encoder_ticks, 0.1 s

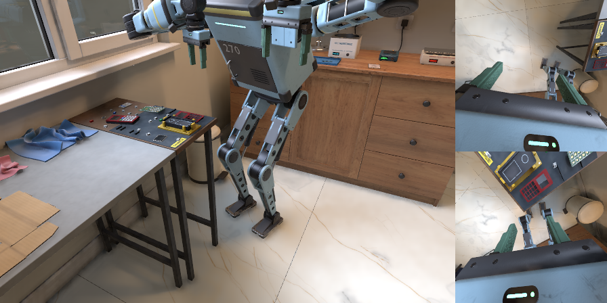R joints 114 14 -71 125 -83 107 -65, 317 -23 987, 0 0 -100, -6 -100 0, 62. L joints 23 108 29 117 117 -101 35, 365 416 1094, 0 0 -100, 0 -100 0, 110. Torso joints 385. Base. Camera 1002 903 1288, -57 -64 -52, -74 68 -3
3350,2208,1241,3476,1106,3267,1313,62,2310,3272,2379,3378,3374,894,2447,110,385,0,0,2048

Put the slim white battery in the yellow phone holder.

3410,2347,1151,3513,1114,3170,1300,61,2311,3273,2380,3377,3376,892,2447,110,384,0,0,2048
